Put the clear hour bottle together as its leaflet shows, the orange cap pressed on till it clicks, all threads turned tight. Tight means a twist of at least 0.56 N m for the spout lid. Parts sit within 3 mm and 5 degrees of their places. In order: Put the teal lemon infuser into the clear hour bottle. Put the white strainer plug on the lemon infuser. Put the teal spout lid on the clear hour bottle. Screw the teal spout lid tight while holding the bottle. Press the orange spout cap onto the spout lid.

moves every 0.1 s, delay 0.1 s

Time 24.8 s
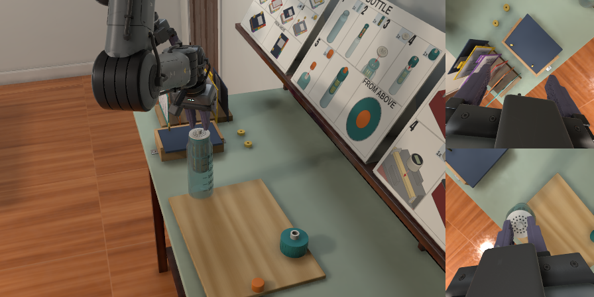C533 R483670542509596528597499475026e459590441 L457659606536593503437527427094e370569646

R536508464493476495540
R538520463493475496540
R538525463493474496537
R539525462493474496500
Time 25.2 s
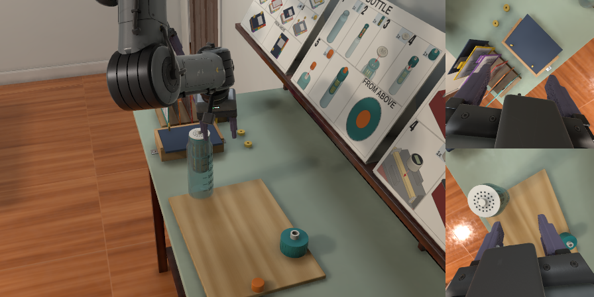C533 R499675526507597521599490511074e471587437 L457659606536593504437527428094e370569646

R538525462493474497500
R538525462493474498500
R538525463493474498500
R538525462494474499500
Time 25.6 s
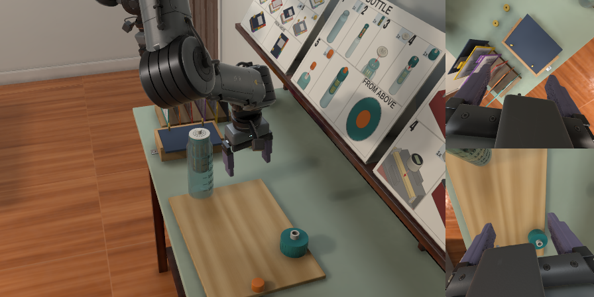C533 R516686509504599513585489551090e483584437 L457659606536593504437527427094e370569646

R538525462494474499500
R537525463494474499500
R534526466494475500500
R529527471495476500500
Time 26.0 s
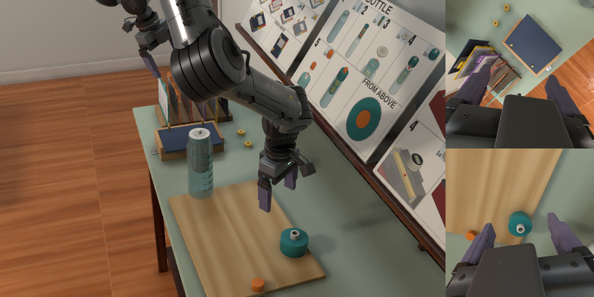C533 R533698492502600505558495581090e495583441 L457659606536593504437527427094e370569646

R518524482496481500500
R507520493497488500500
R502511499498494500500
R500503499
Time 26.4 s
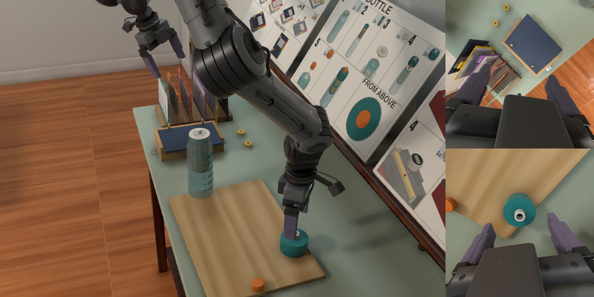C533 R539708486500600500536500593090e500586448 L457659606536593504437527428094e370569646

hold
hold
R499508501
R500516500
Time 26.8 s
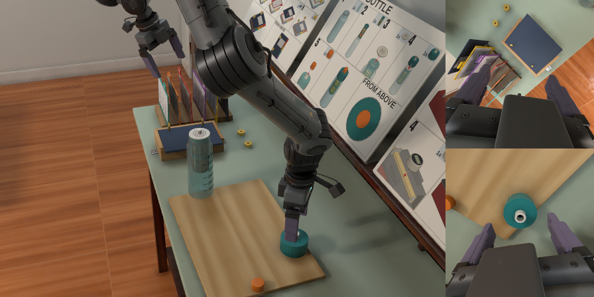C533 R540708486501600500536500593090e500586449 L457659606536593504437527427094e370569646

R500519501501500500500
R500519500
R499518500
R499517501500500500466
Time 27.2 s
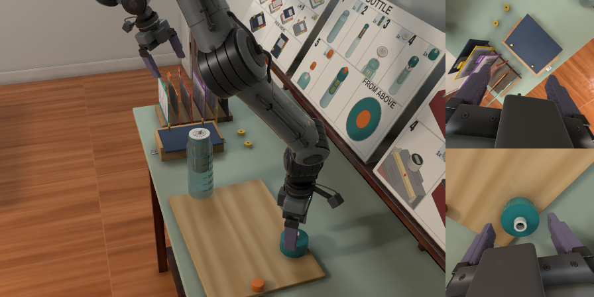C533 R539717486500600500535499593090e500590456 L457659606536593504437527427094e370569646

R501514500
R501511499
R500507499
hold
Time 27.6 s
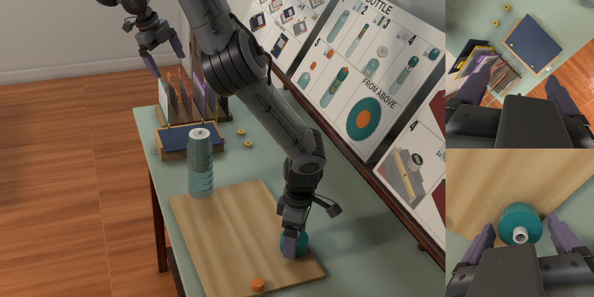C533 R540723486500600501536499593087e501592462 L457659606536593504437527427094e370569646

hold
hold
hold
hold
R499489501 L503506490495500497500
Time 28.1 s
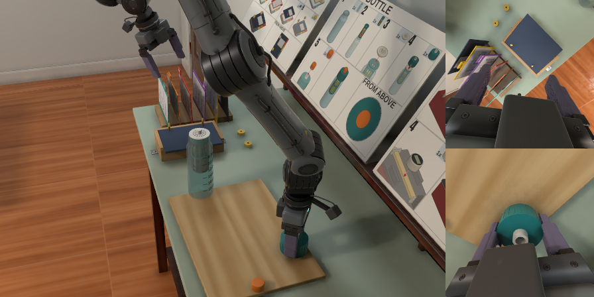C533 R539723486500600501536499593066e501592462 L457659606536593504437527427094e370569646

R497478503500499500500 L506515479490501494500
R489470509500490500500 L509525466484502490500
R480465518500481501500 L510533455478503487500
R471462526500474501500 L510537450476505486500
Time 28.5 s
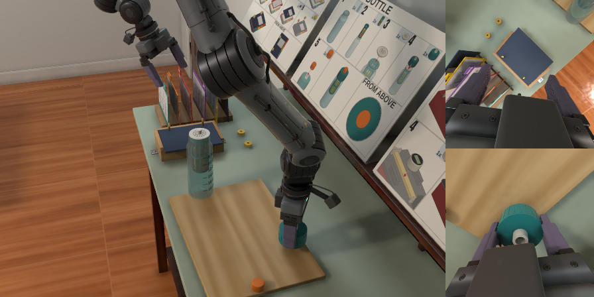C533 R536712489501600500526500597066e499586449 L460668595546588486438521424094e373573646

R467461530500469500500 L511537448475505485500
R465461532500467500500 L511537448475506485500
R465461533500468501500 L511536449476507484500
R467463531500469501500 L511532453478506485500
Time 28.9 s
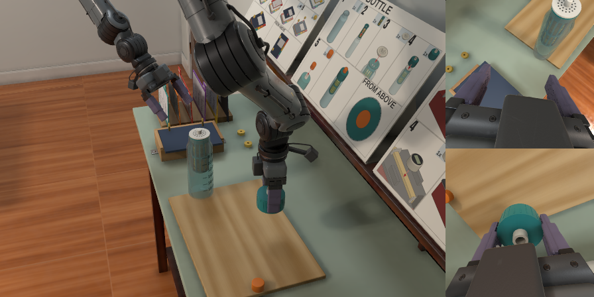C533 R521695502501600500479500598066e500581442 L465685572561564453435507424094e384587636

R468465529500470501500 L508529457480506486500
R467464530500470500500 L506524466484506488500
R466463533500469500500 L506517477489504492500
R463466536500468501500 L503509487494502496500
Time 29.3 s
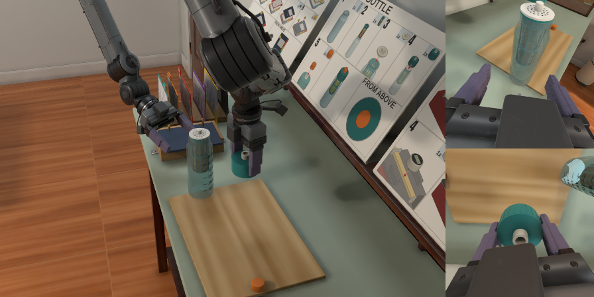C533 R506678515500600500437500578066e503581444 L469696555567535434430501429094e402600624

R460471537499467501500 L500503495
R457478539499467500500e515519548 L499501500500501500500
R458484540500469500500e527512560
R469492531500475500500e528504555
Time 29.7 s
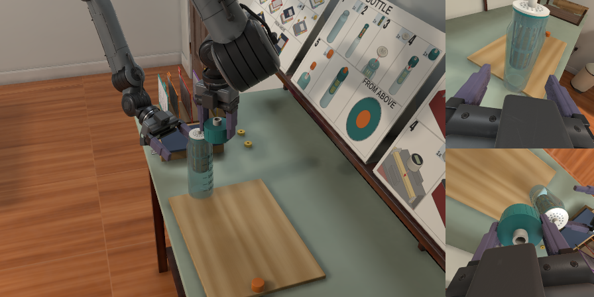C533 R488666532500600501407500538066e510587464 L469698553567531432429500430094e404601622

R481499518499483500500e520499539
R489502508499491501500e510498521
hold
R500500501500499500500
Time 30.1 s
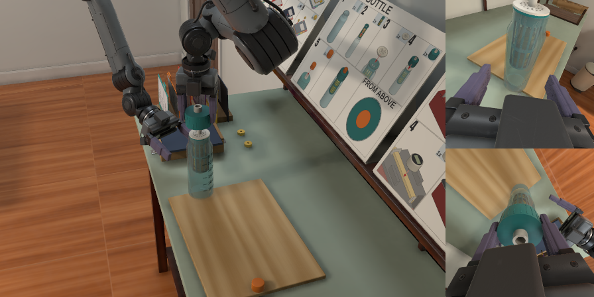C533 R480665539500600500401500516066e516587475 L469698553567531432429500430094e404601622

hold
hold
R500500500
L500501500
L500502500
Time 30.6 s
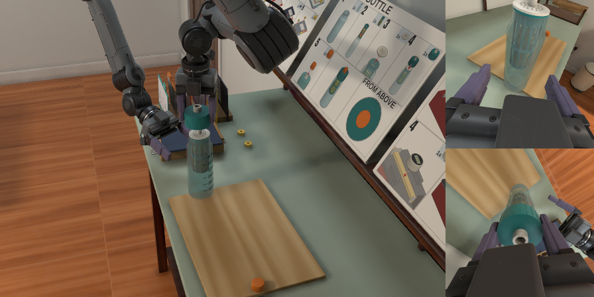C533 R480665539500600500401500516066e516587475 L469698553566531432429500430094e404601622

hold
hold
R500506503e505497504 L505504494
R501512505e508495507 L512509488
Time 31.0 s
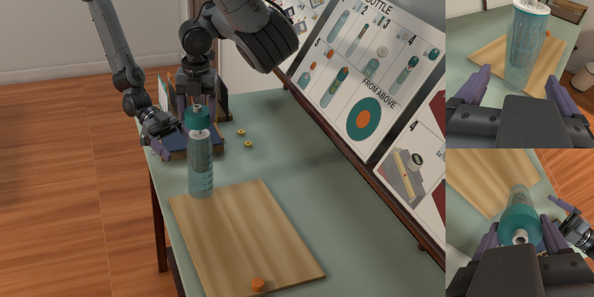C533 R480666539500600500401500516066e517587476 L469699553566531432429500430094e406602621

R502514505e505497505 L519510481
R501513503e500500501 L520510479
R500511501 L519507479
R500508500 L518503480
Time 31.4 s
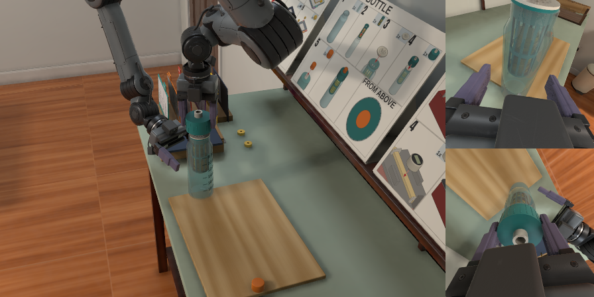C533 R481672541500600500401500516066e517586478 L478703544567531432429500430094e417605612

R500504500 L516501483
L513500487
L507500493
hold
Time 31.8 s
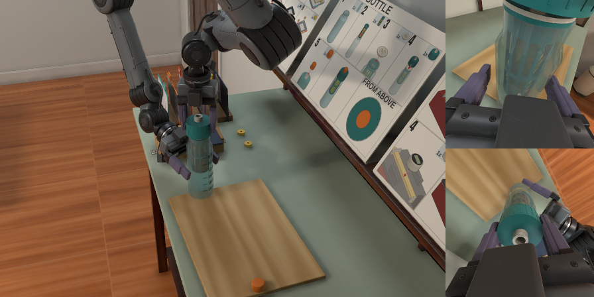C533 R481673541500600500401500516066e517586477 L484703538567531432429500430094e422606607

hold
hold
R500501501
R500502501 L500500500500500500462
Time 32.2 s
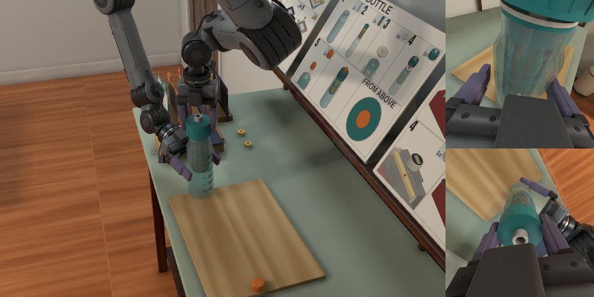C533 R481673541500600500401500516066e517586477 L484703538566531432428500430094e422606607

R500505500
R500508500
R500509500
R500508500500502500500
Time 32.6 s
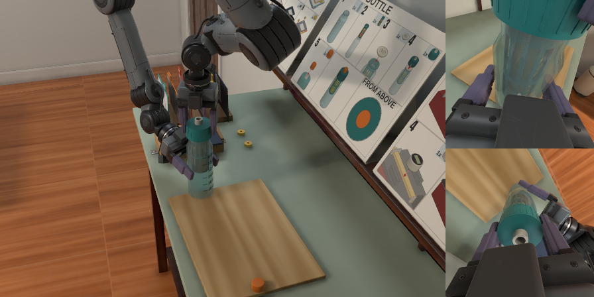C533 R481677542500600500401500516066e517587477 L484703538566531432428500430073e422606607

R500504500500512500500
R500502499500524500500
R500503499500538500500
R500503500500548500500
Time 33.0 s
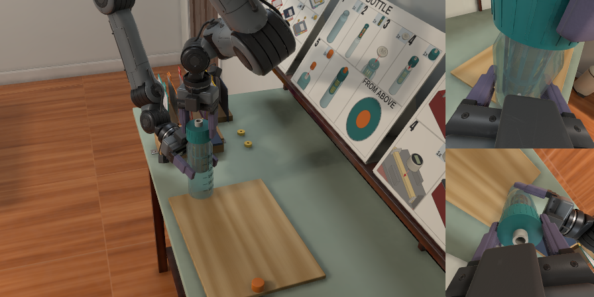C533 R481677541500600500413500549066e512589474 L484703538566531432428500430073e422606607

R500503500500553501500
R500503500500554501500
R500503500501554500500
R500503501500554500500
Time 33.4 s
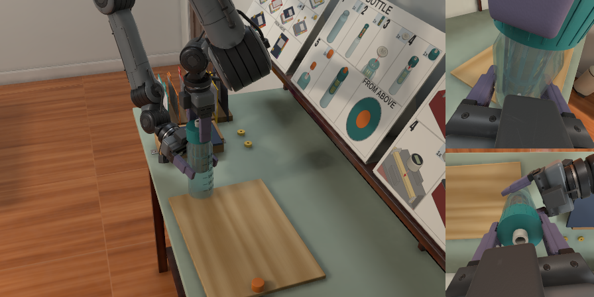C533 R481677541500600500476500597066e501594468 L484703538566531432428500430073e422606607

R500503501500554500500
R500503500501554500500
R500503500501554500500
R500503501500554500500
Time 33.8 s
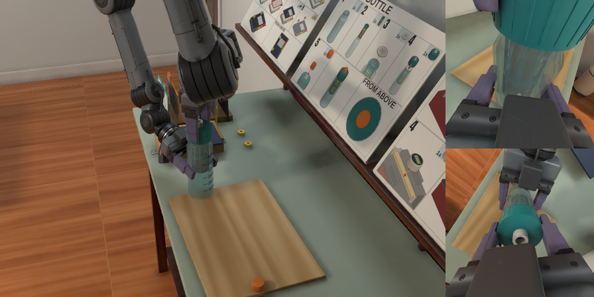C533 R481678541500600500554500584066e486599463 L484703538566531432428500430073e422606607

R500503501500554500500
R500503500500554500500
R501503500500554500500
R500503500500554500500
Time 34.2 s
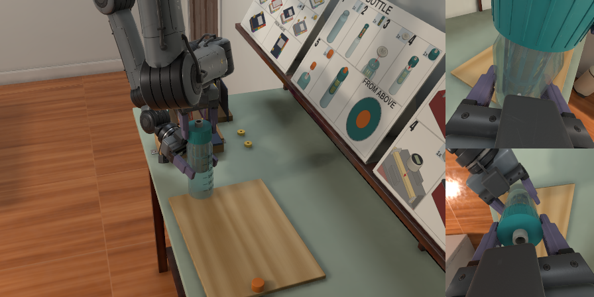C533 R481678542500600500598500518066e470600460 L484703538567531432429500430073e422606607

R500503500501554500500
R501503500501554500500
R501503500500554500500
R500503500500554500500
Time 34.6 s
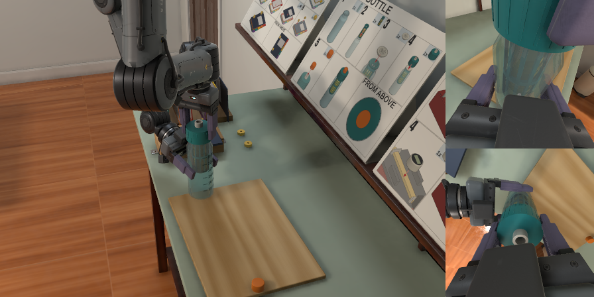C533 R481678542501600499580499440066e461600458 L484703538567531432429500430073e422606607

R500503500500554500500
R500503500500554500500
R500503500500554500500
R500503500501554500500
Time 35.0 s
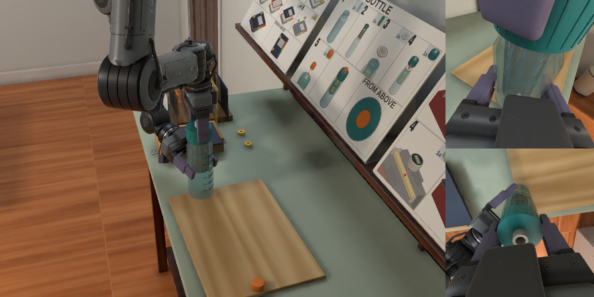C533 R481678541500600499510499401066e455599458 L484703538566531432428500430073e422606607

R500503500501554500500
R500503500500554500500
R500503500500554500500
R500503500501554500500
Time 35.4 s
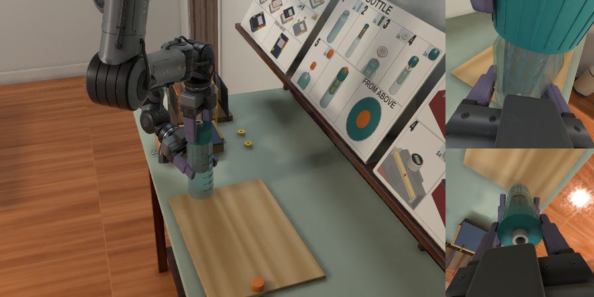C533 R481678541500600499434499425066e449600461 L484703538566531432428500430073e422606607

R500503500500554500500e485501512
R500503500500554500500
R500503500500554500500
R500503500500553500500
